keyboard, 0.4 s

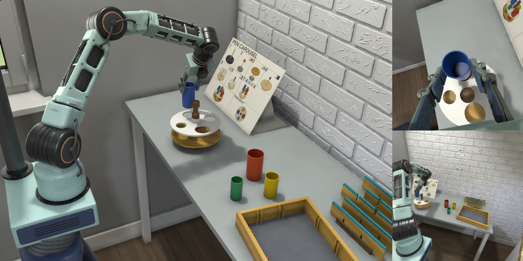R -25 736 1490, -22 84 50, 92 1 40, 50. Base. Camera 958, 0 53 85, 100 0 0

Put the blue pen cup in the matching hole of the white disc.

> f30 w1 x7
